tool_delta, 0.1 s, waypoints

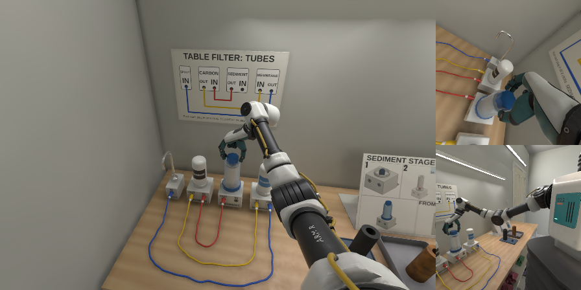R 59 490 655, 0 100 0, -93 0 37, 52, tips 15 13 124, 24 80 126, 6 80 126, -10 41 65, -21 39 59. Base. Head -36 33. Camera 725, 0 55 83, 100 0 0

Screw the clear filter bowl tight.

R500501500499500480501t499500500i500500500m500501500r500500500l500500500 B501500501
